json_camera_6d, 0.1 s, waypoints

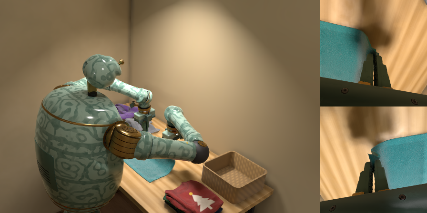R 66 218 1702, 1 87 49, -76 32 -57, 6. L -81 131 1867, 2 88 48, 77 -32 55, 4. Base. Camera 1041, 6 -91 -42
{"right": {"position": [0.066, 0.218, 1.702], "rotation": [0.651, 0.366, -0.665, -0.759, 0.321, -0.566], "gripper": 0.006}, "left": {"position": [-0.081, 0.131, 1.867], "rotation": [-0.638, -0.357, 0.682, 0.769, -0.321, 0.552], "gripper": 0.004}, "base": [0.000, 0.000, 0.000]}

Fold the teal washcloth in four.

{"right": {"position": [0.030, 0.230, 1.673], "rotation": [0.651, 0.365, -0.665, -0.758, 0.363, -0.543], "gripper": 0.007}, "left": {"position": [-0.118, 0.142, 1.841], "rotation": [-0.638, -0.355, 0.683, 0.767, -0.369, 0.525], "gripper": 0.000}, "base": [0.000, -0.001, 0.000]}
